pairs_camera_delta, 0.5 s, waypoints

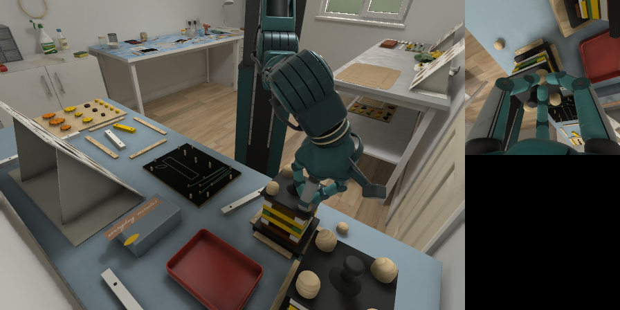R 148 82 468, -5 73 68, -100 -7 1, 13, tips 0 -14 152, 14 8 151, -12 7 150. Base. Camera 501, 3 -81 -58

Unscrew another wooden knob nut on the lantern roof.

position x=+0 y=-2 z=+1 rotation rx=-2.7 ry=+43.7 rz=+40.4 grip=+4 thumb thumb_x=+0 thumb_y=-3 thumb_z=+1 index index_x=+0 index_y=+0 index_z=+1 middle middle_x=-2 middle_y=+1 middle_z=+3 | base forward=+0 left=+0 turn_left=+0.0
